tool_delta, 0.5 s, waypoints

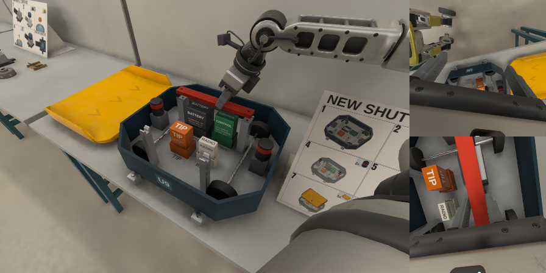R 53 305 449, -34 91 21, 52 0 85, 29. L -308 82 128, 0 100 0, -53 0 85, 110. Base. Head -32 45. Camera 487, 0 71 71, 100 0 0

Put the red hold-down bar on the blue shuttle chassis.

R492500516500501500484 L500500500 B500500500 E501500
